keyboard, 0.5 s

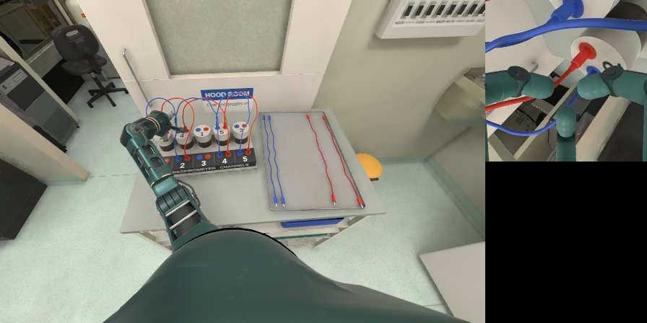R -350 548 586, -27 70 66, -69 34 -64, 24, tips 0 -21 137, 17 10 136, -18 10 137. Base. Head -8 54. Camera 1570, 0 81 58, 100 0 0

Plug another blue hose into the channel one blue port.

> d45 r80 s69 k13 l5
